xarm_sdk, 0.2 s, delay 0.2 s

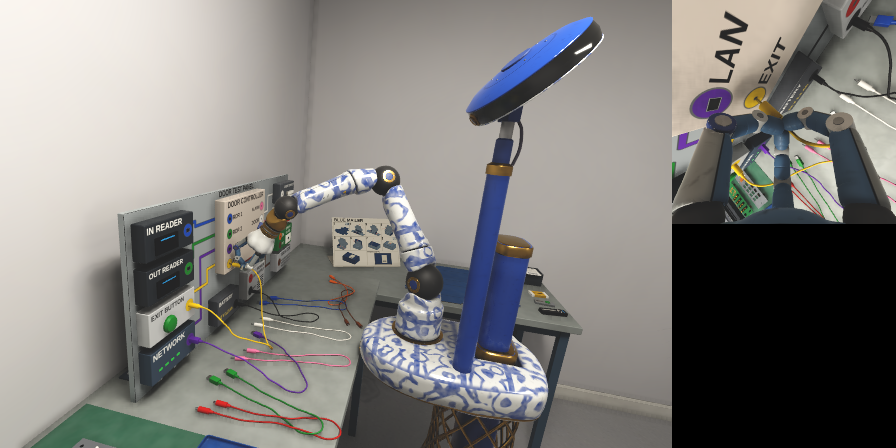R 633 62 232, 55 2 -84, -84 -1 -55, 0, tips 0 -8 130, 8 1 134, -8 1 134. Base. Camera 137 1055 663, 19 -95 -24, -97 -22 8
arm.set_servo_cartesian([633.3, 62.4, 231.8, -146.7, 0.7, -89.0])
arm.set_gripper_position(2)
arm.move_thumb(0.0, -8.3, 130.1)
arm.move_index(8.0, 1.3, 134.4)
arm.move_middle(-7.8, 1.4, 134.1)
base.move(0.0, 0.0, 0.0)

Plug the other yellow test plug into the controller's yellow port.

arm.set_servo_cartesian([639.0, 61.5, 232.8, -146.6, 0.7, -89.0])
arm.set_gripper_position(74)
arm.move_thumb(0.0, 3.5, 121.9)
arm.move_index(-16.8, -9.5, 110.3)
arm.move_middle(17.2, -9.5, 109.9)
